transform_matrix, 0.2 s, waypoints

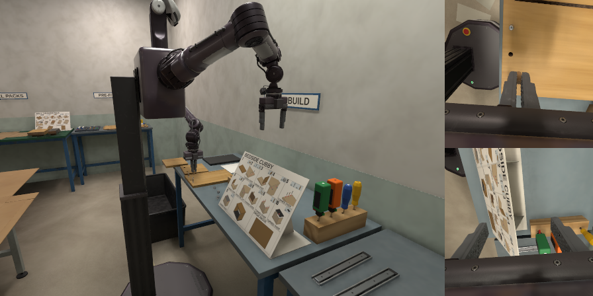R 444 -291 413, 0 0 -100, 100 0 0, 90. L 251 212 86, 0 0 -100, 100 0 0, 6. Base. Camera -139 -1062 556, 40 88 -24, 91 -42 0
right matrix: 0.003 1.000 0.002 0.444 1.000 -0.003 -0.002 -0.291 -0.002 0.002 -1.000 0.413; gripper: 0.090
left matrix: 0.002 1.000 0.001 0.251 1.000 -0.002 0.000 0.212 0.000 0.001 -1.000 0.086; gripper: 0.006
base: 0.000 0.000 0.000

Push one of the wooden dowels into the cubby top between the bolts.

right matrix: 0.003 1.000 0.002 0.445 1.000 -0.003 -0.004 -0.291 -0.004 0.002 -1.000 0.413
left matrix: 0.002 1.000 0.002 0.235 1.000 -0.002 -0.001 0.228 -0.001 0.002 -1.000 0.069; gripper: 0.000
